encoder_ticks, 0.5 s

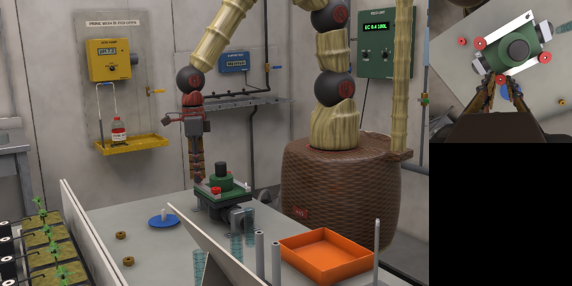R joints 18 5 34 104 -1 37 -161, 482 -151 135, -1 0 -100, 59 80 -1, 25. Torso joints 269. Camera 1183 867 513, -59 -78 -23, -79 61 -5
2256,2104,2440,3227,2042,2472,212,25,269

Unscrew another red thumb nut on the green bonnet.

2256,2102,2441,3230,2050,2470,157,40,269
